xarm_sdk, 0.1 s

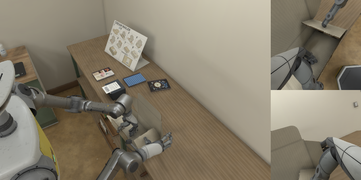R 615 -98 137, 65 61 -46, 76 -59 29, 104, tips 8 -18 130, 25 118 133, 7 117 134, -11 117 129. L 508 70 37, -52 7 -85, -80 32 51, 68, tips 11 -7 134, 24 -90 136, 7 -92 134, -12 -91 131. Base. Camera 215 -528 1056, 37 61 -70, 85 -53 -1
right.set_servo_cartesian([614.8, -98.3, 137.4, 148.3, -57.1, 79.6])
right.set_gripper_position(850)
right.move_thumb(7.7, -18.0, 130.1)
right.move_index(24.7, 117.9, 132.7)
right.move_middle(6.9, 116.7, 133.5)
right.move_ring(-11.4, 117.3, 129.5)
left.set_servo_cartesian([507.9, 69.9, 37.1, 149.1, -6.3, -108.2])
left.set_gripper_position(559)
left.move_thumb(11.4, -6.7, 133.7)
left.move_index(23.7, -90.1, 135.6)
left.move_middle(6.6, -92.0, 133.7)
left.move_ring(-11.6, -91.0, 131.2)
base.move(0.0, 0.0, 0.0)

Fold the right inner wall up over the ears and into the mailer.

right.set_servo_cartesian([623.3, -94.1, 130.3, 149.0, -56.2, 74.6])
right.move_thumb(7.7, -19.1, 129.1)
right.move_index(25.7, 118.9, 131.7)
right.move_middle(6.9, 116.7, 132.5)
right.move_ring(-11.4, 117.3, 128.5)
left.set_servo_cartesian([505.2, 71.6, 29.5, 147.6, -6.3, -108.1])
left.set_gripper_position(595)
left.move_thumb(11.5, -8.1, 133.9)
left.move_index(24.5, -95.8, 135.7)
left.move_middle(6.5, -97.9, 134.8)
left.move_ring(-11.6, -91.4, 131.2)
base.move(-0.1, 0.0, 0.0)
